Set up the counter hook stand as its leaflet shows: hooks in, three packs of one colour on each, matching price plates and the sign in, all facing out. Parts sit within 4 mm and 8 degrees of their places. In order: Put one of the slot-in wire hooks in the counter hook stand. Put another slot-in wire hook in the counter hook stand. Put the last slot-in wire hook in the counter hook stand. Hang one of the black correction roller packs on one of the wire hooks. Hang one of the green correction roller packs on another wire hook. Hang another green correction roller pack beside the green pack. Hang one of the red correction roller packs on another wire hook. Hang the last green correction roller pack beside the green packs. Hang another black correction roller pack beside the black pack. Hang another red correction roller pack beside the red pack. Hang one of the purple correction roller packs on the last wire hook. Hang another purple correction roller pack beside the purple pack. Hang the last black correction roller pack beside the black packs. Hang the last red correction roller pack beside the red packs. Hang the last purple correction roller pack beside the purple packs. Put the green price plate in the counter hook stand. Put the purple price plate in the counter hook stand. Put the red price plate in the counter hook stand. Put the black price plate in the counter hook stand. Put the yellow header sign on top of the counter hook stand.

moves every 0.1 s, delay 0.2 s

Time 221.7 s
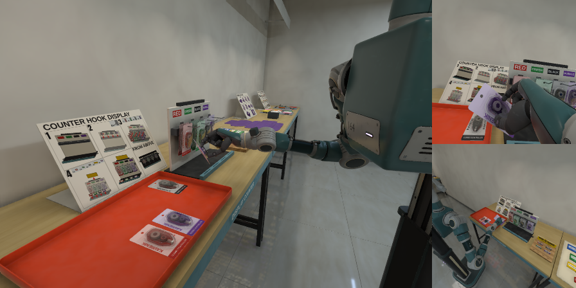C517 R495563447419558489450441564023t515521624i516572625m506545563r490543556l478541551e629563429

R525500558485519515500
R525501558485519516500
R525501558485518516500
R525501557485518516500
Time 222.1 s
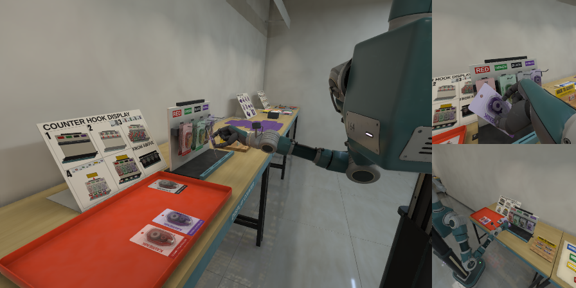C517 R503561469409543500476449583023t515521624i516572625m506545563r490543556l478541551e628569419

R524500557485518515500
R523500556484519515500t503520496e465514496
R523500556484518515500e462511501
R522500553486517515500e461509504
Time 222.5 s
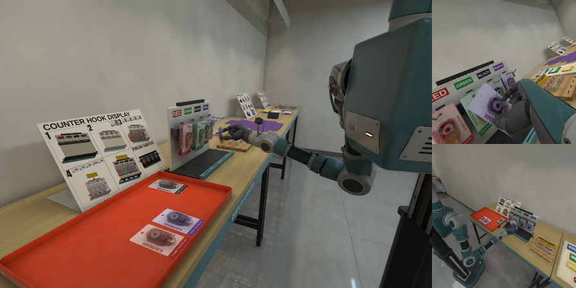C517 R513560497404522518511470595023t515521624i516572625m506545563r490543556l478541551e615576412

R519500548487515513500
R512500540490512510500
R504500532492509507500
R495500521495506504500
